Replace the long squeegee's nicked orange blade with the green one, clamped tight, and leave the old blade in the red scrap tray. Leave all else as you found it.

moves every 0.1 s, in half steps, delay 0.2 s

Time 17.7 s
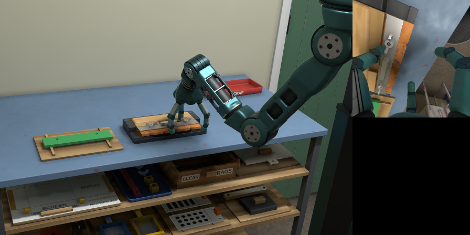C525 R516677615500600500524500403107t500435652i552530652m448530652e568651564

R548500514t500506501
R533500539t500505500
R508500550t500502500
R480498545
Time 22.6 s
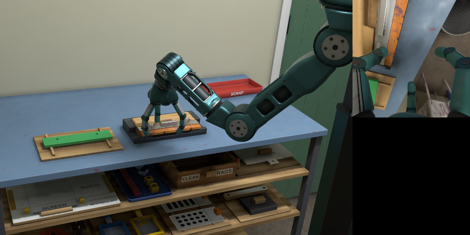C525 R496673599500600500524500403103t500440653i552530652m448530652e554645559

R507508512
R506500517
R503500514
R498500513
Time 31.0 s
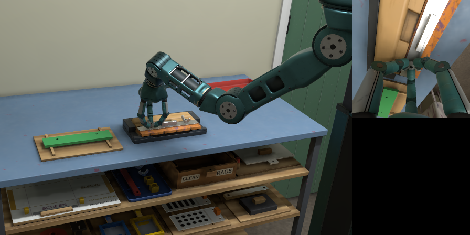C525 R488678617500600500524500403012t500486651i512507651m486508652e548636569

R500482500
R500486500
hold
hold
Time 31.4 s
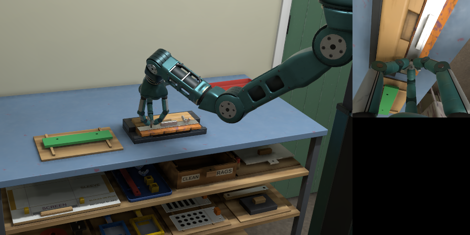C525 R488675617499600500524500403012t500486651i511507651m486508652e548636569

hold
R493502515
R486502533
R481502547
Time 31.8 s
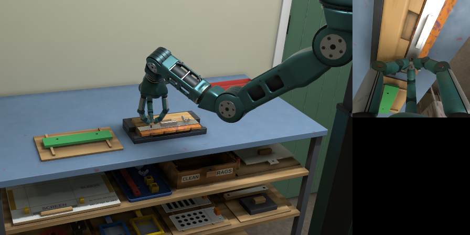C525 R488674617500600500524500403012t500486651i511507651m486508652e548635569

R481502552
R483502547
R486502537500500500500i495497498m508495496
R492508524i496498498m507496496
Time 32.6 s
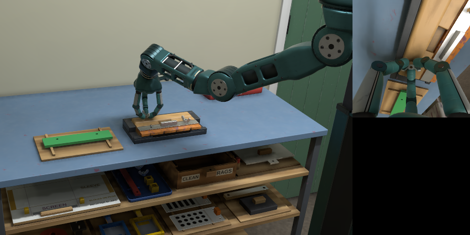C525 R483677631500600499524499403012t500486651i511507651m486508652e542623578

Rt500498500i502501500m498501500
Rt500497500i502501500m498501500
Rt500493500i506503500m495503500
Rt500490501i509505501m491505501
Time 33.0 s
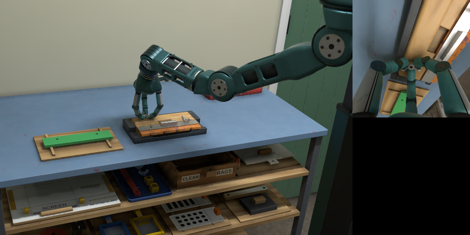C525 R482677631500600500524500403016t500484651i513508651m485509652e542623578

Rm490506500
Rt500495501i506503501m491505501
R502490499m493504501
R504468499m498501501
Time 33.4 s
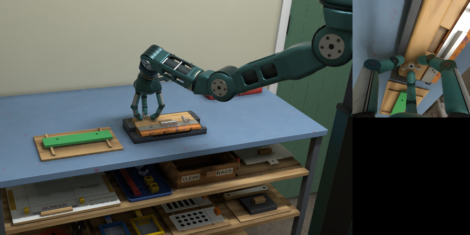C525 R482677631500600500524500403032t500475652i521512652m478513652e542623578

R522458501500498500500m501499500
R558470500500492500500m503498500
R592490501500486500500m503498500
R609500501500484500500
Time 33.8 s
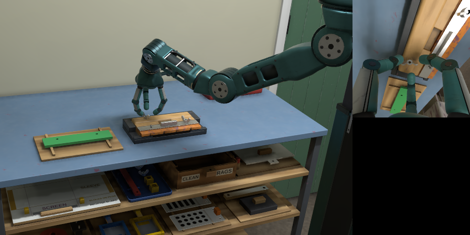C525 R484672631500600500525500403040t500473652i523513652m473515653e543625578

R611502500499484498500
R604504500499484498500
R585508501499488498500
R558518500499492498500
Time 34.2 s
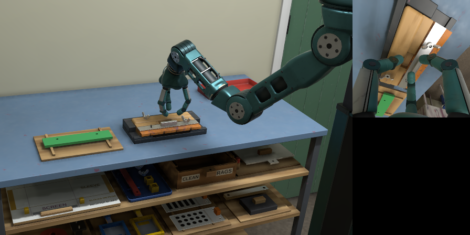C525 R507671631500600500536500407037t500473652i523513652m476514653e557640575

R532526499
R513532500500498500500
R503528501t500505500i497498500m505497500
R500518500t500510500i492495500m509495500
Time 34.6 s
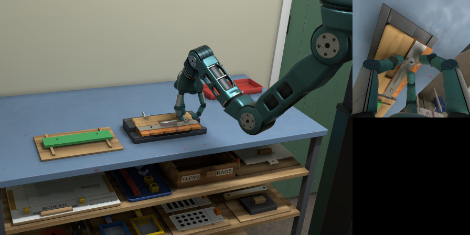C525 R517674630500600500540500409037t500473652i523513652m476514653e566646573

R500506500t500512500i490494500m511494500
Rt500511500i490494500m510494500
Rt500505500i496498500m505497500
Rt500501500m502499499
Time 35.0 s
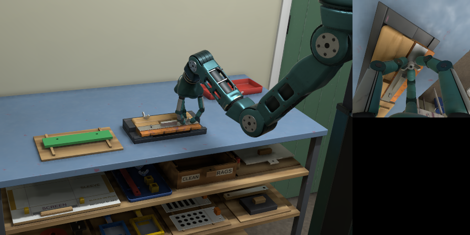C525 R518678630500600500541500409017t500484652i515509652m485509653e568648572

Rt500503498i496498498m506496496
Rt500507496i492495495m511494494
Rt500509495i490494494m513492493
Ri492495495
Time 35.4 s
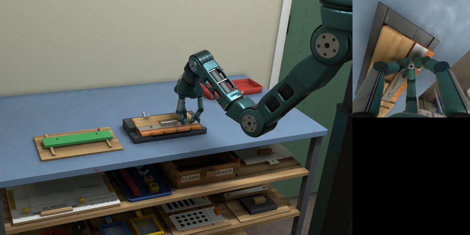C525 R518678630500600500541500409013t500486653i513507652m486508653e568648572

R500498500m513492493
R500494500t500507497i493496497m512493493
R500490500
R500486500
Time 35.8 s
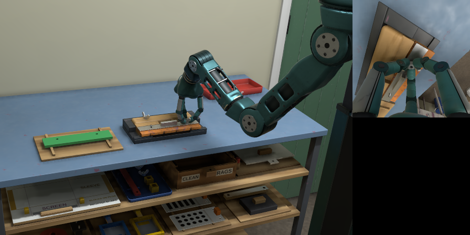C525 R518678630500600500541500409010t500488652i511506651m487508653e568648572

R500482500
R500484500
hold
hold
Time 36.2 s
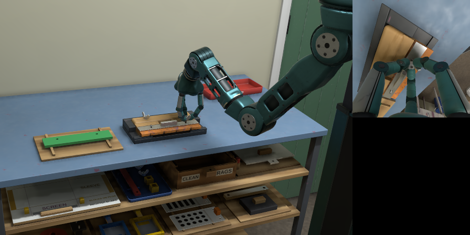C525 R517675631500600500541500409010t500488652i511506651m487508653e567647573

hold
R490500514500506500500
R481500530500512500500i493497496m512492493
R473500542500516500500
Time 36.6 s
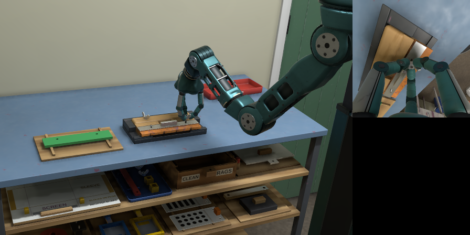C525 R517675631500600500541500409010t500488652i511506651m487508653e567647573

R472502546500518500500
R473502542500518500500i493497496m512492493
R481504535500514500500i493497497m512491493
R488508519500508500500i493497497m512491493
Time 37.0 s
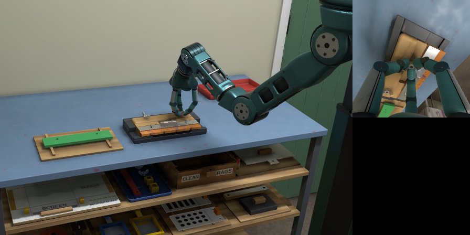C525 R512675639500600500530500404010t500488652i511506651m487508653e562641578

R495512510t500505498i495498498m509493495
R497510503t500502499i498499499m503498498
R498506501t500499500i500500499m499500500
Rt500499500i501501500
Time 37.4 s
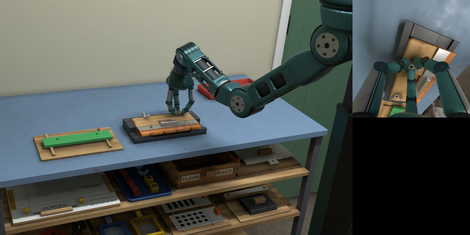C525 R510677643500600499525499403011t500487652i511507651m487508653e559637581

Rt500498500i502501500m499501500
Rt500498500i502501500m498501500
Rt500493500i506503500m495503500
Rt500486500i512507501m489506500
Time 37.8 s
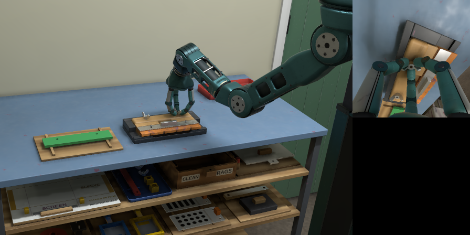C525 R510677643500600500525500403014t500485652i513507651m485509653e559637581

Rt500489500i510506501m488507500
R500502500t500494500i506503501m490506500
Rm493504500
R501490497m496502500
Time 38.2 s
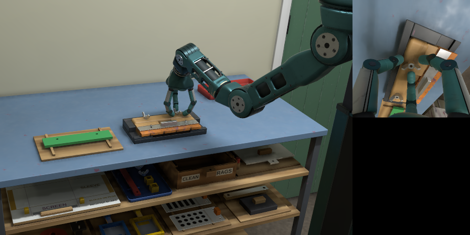C525 R510677643500600500525500403038t500473652i523513652m476514652e559637581

R499468498m498501500
R494458483500496500500t500502500i499499500m502499500
R484470450500488500500
R478490421500482500500m503498500
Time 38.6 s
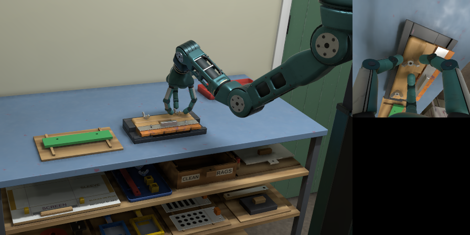C525 R510673643500600500525500403042t500472652i524514652m471517652e559637582

R472500410500480500500m503498500
R476508422500482500500m503498500
R483520447500486500500m503498500
R492528471t500502499i497498499
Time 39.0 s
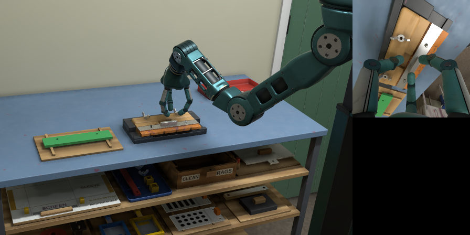C525 R506671630500600500535500406037t500474652i522513652m474515652e558641575

R496532489t500506498i492495497m506496498
R499528496t500503500i497498500m502499500
R500518500t500507501i495497501m506497501
R500506500500498500500t500509502i493496502m508496502
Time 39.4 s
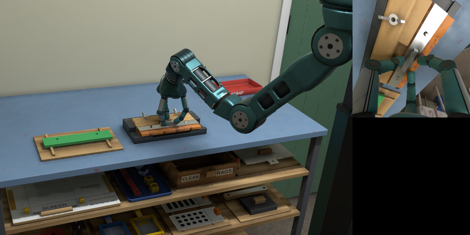C525 R503677622500600500540500409027t500478651i518510651m479512651e559644570

R500500500t500509501m509495501
Rt500498500m505497500
Rt500504498i497498498m503498498
Rt500510495i491495494m508496495
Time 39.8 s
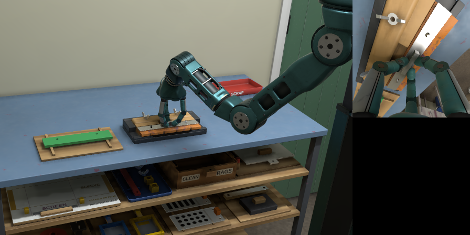C525 R503678622500600500541500409015t500484654i513508653m486508653e560644570

R500496500t500515494i486492492m513492492
R500484500t500516492i485491490m515492491
R500476500t500517492i487492492m512493493
R501472497t500517492i488493492m511494493
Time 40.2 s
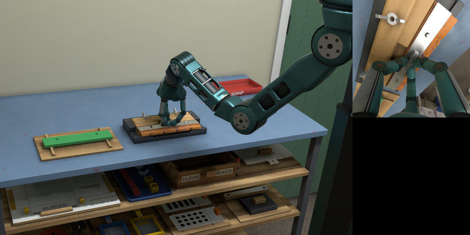C525 R503678622500600500541500409007t500483653i508505651m492505650e560644569

R507480485
R516490467
R527502445
R535506428
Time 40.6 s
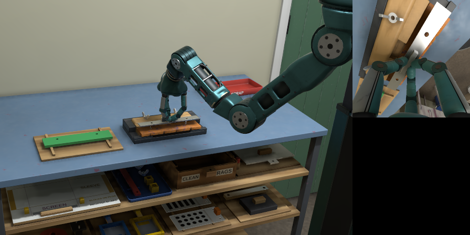C525 R504673620500600500541500409006t500483654i507504650m492504650e559644570

R536516423
R529532438
R518544462
R510548479
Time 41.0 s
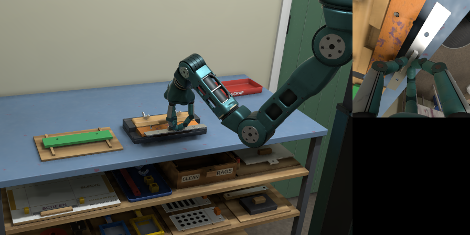C525 R510676606500600501541501409006t500483654i507504650m493504650e565650561

R504542492
R501532497
R500522500t500510496i494496496m506497496
R500512500t500501500i499500500m501500500
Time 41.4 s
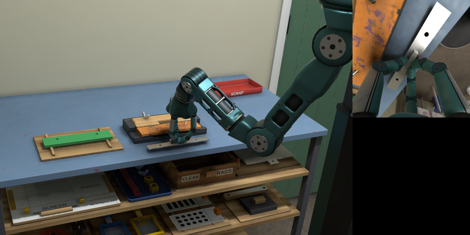C525 R512684602500600500541500409006t500483654i507504650m493504650e571654556

R500506500t500499500i501500500m499500500
Rt500499499i502501500m498501500
Rt500499499i502501500m498501500
Rt500498499i503502500m497502500
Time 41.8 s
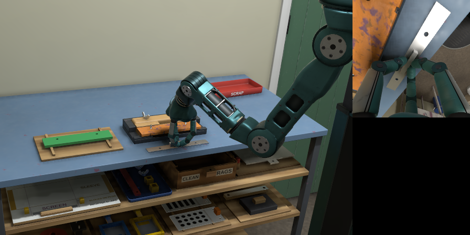C525 R512687602500600500541500409009t500481654i508505650m492505650e572655556

Rt500494499i510506501m491505501
Rt500495499m491505502
Rt500498500i507504502m493504502
Rt500501500m496502502
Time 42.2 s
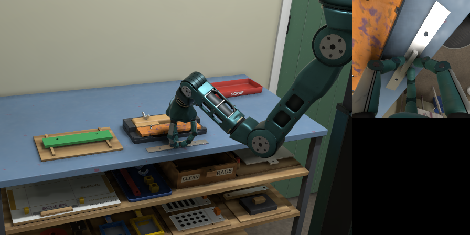C525 R512687602500600500541500409021t500476653i514508651m486508650e572655556

R500484500i502501501
R501462502m498501500
R493448511t500495500i506503500m494503500
R488450526t500489500i510506500m489506500
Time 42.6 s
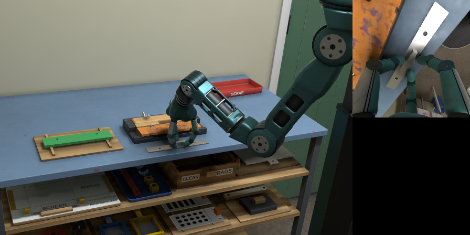C525 R512685602500600500541500409029t500476653i519511652m481511653e572655556

R480464539503500501500t500485500i514508500m486508500
R478482546t500483499i516509500m485509500
R475496549505500502500t500485499i515509500m486508500
R478500551505502502500t500490500m490506500
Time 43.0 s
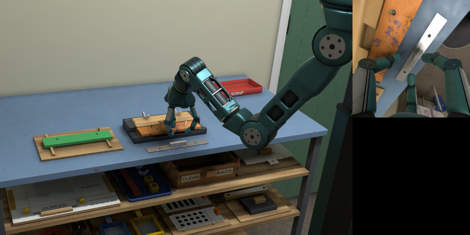C525 R509676608499600501541501409056t500463653i531518652m469518652e567651560

R481508541505502502500
R487516528i502501500
R494526513
R498528505t500501500i499500500m501500500
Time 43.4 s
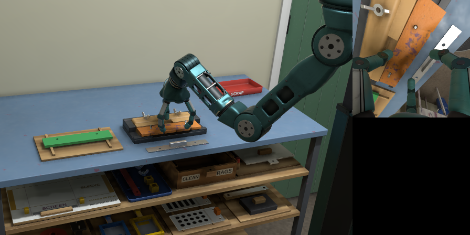C525 R505677617498600504540504409082t500451653i543525652m457525653e563648565

R500522500t500506500i495497500m506497500
R500512500t500512500i490494500m510494500
R499506498t500512500i490494500m510494500
Rt500501499i499499499m501499499
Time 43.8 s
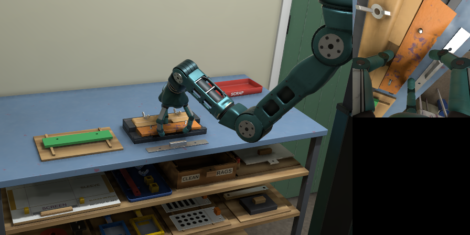C525 R504682619498600504540505409076t500454653i540523653m460523653e564648565

Rt500505498i495497498m506497498
Rt500511497i489493497m512493497
Rt500513497i487492497m513492497
Rt500517496i486492496m514491496
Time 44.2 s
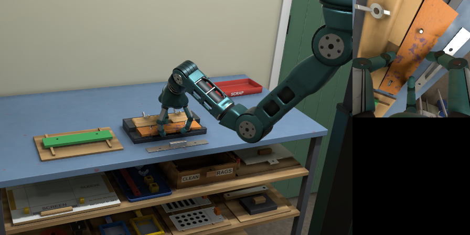C525 R504682619498600505540505409066t500457652i535520652m465520652e564649565

R502498499i486492496m514492496
R500486500
R500472500
R498460501
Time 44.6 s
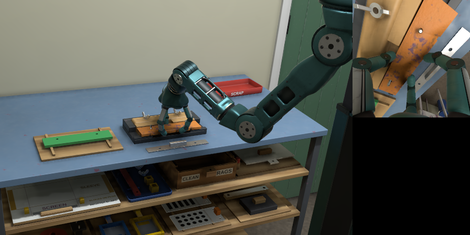C525 R505682618498600504540505409059t500457652i530518651m469518651e564649565

R501458502
R498452505
R496450508
R496454506
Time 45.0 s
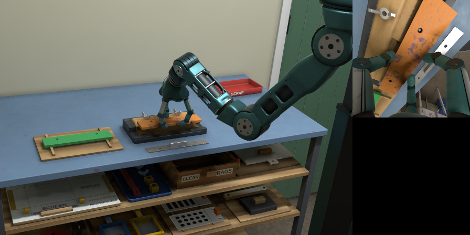C525 R504676618498600504540505409059t500456652i530517651m470517651e562647566

R498464505
R499480503
hold
hold
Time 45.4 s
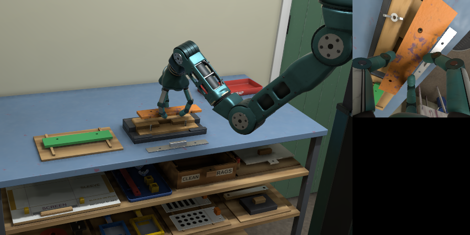C525 R504666620498600504540505409059t500456652i530517651m470517651e559644569

hold
B495500500
B487500501
B478500501
B469500502
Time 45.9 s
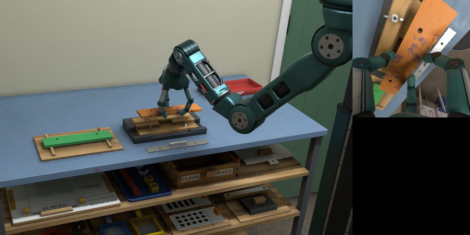C525 R504667620498600504540505409059t500456652i530517651m470517651e559644569

B460500502
B452500503
B446500503
B441500504
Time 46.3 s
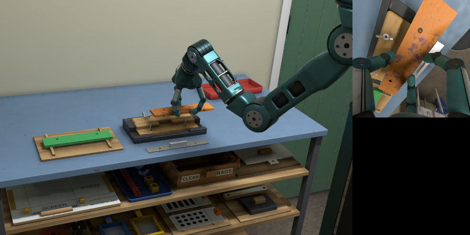C525 R517666625498600504541505409059t500456652i530517651m470517651e570644573

B435500504
B431500504
B427500504
B426500504
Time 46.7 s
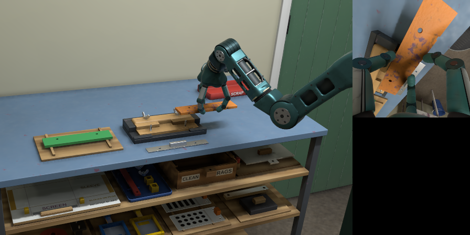C525 R539667633498600504542505409059t500456652i530517651m470517651e591644582

B425499505
B425499505
B427500503
B429500501
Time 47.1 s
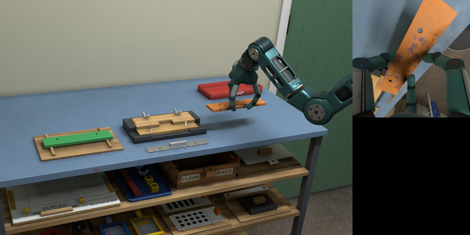C525 R566666643498600504543505410059t500456652i530517651m470517651e619644592

B433500503
B437500504
B443500503
B449500503
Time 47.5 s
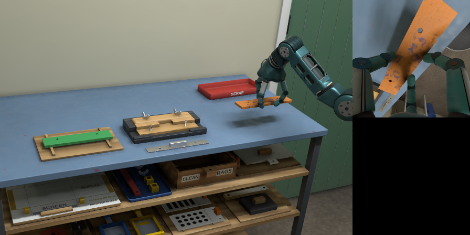C525 R592666654498600504544505410059t500456652i530517651m470517651e646644603

B457500503
B464500502
B473500502
B482500501
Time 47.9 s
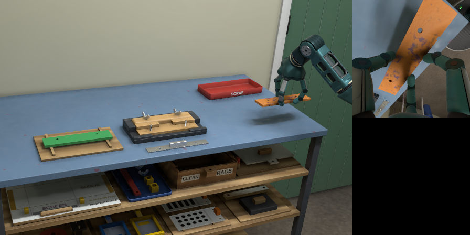C525 R610666661498600504544505410059t500456652i530517651m470517651e665644611

B491500501
B502500496
B514500485
B527499469
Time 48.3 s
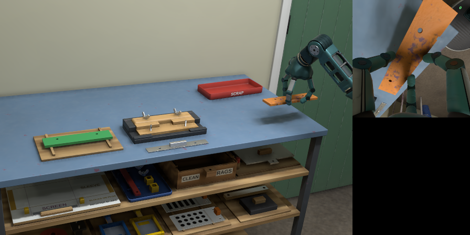C525 R616666663498600504545505411059t500456652i530517651m470517651e673644614

R497502499 B539498455
R498502501 B550497445
B559496437
R496500501 B565496431
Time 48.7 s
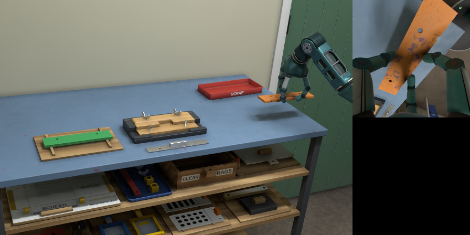C525 R612666669498600504536505407059t500456652i530517651m470517651e666644615

B568495428
R499500503 B568495427
B566495429
B560496436
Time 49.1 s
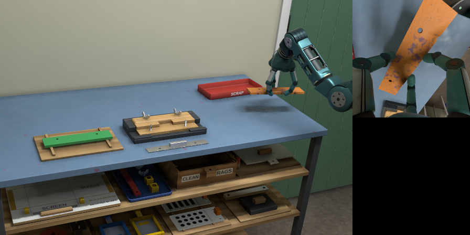C525 R604666684499600505517505402059t500456652i530517651m470517651e647644620

B553497444
B543498455
R504498499 B532498467
B518499480
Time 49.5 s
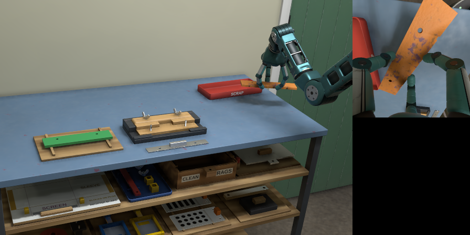C525 R599667699500600505499505400059t500456652i530517651m470517651e630644629

R503496497
R503496497
R503496497
hold
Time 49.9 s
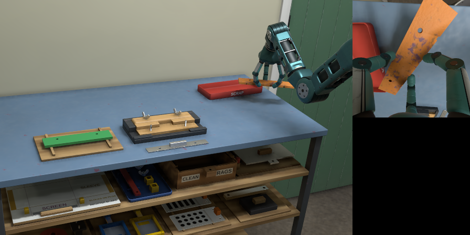C525 R598667703500600504494505400059t500456652i530517651m470517651e624644632

hold
hold
hold
hold
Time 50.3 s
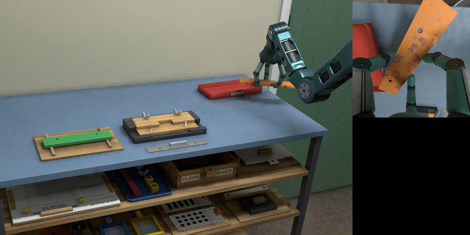C525 R598666702500600505494505400059t500456652i530517651m470517651e624644632

hold
hold
R485500516504496501500
R468500535509494501500
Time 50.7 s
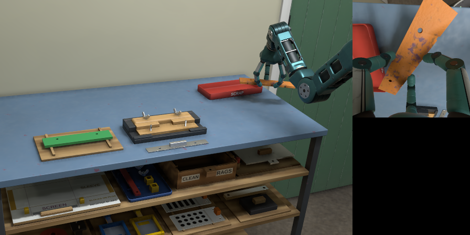C525 R599666702500600505494505400059t500456652i530517651m470517651e624644632

R450498555513490502500
R438498569517488500500
R430500577520486501500
R429500579520486501500
